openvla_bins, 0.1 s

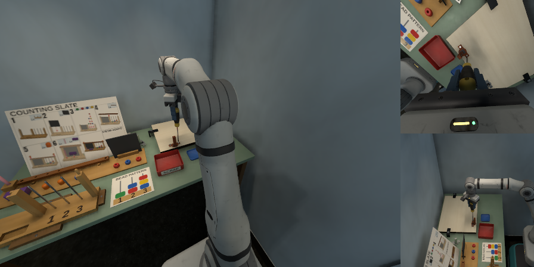R -123 -87 663, 1 82 57, 11 -57 81, 31. Base. Camera 515, 0 -82 -58

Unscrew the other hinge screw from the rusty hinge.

128 128 128 128 165 153 1 128 128 128
